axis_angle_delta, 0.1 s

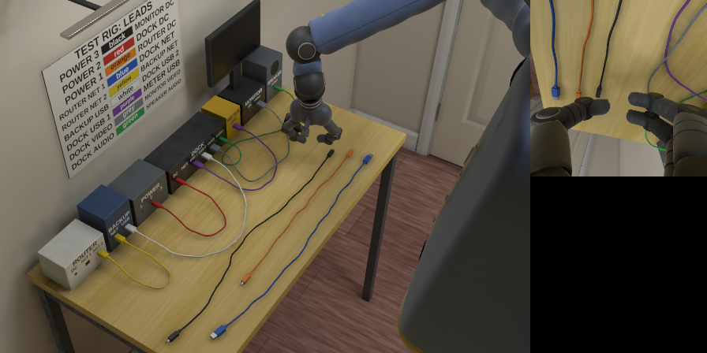R 691 -521 76, 8 -29 -95, 96 27 0, 25, tips 0 -24 159, 15 23 160, -15 23 160. Base. Camera -13 810 1370, 39 -61 -69, -84 -55 0

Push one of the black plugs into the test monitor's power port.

position: -2.2 -2.3 -1.2; rotation: 0.22 0.05 -0.97 9.5; thumb: 0.0 0.0 0.0; index: 0.0 0.1 0.0; middle: 0.0 0.0 0.0
base: 0.0 0.0 0.0
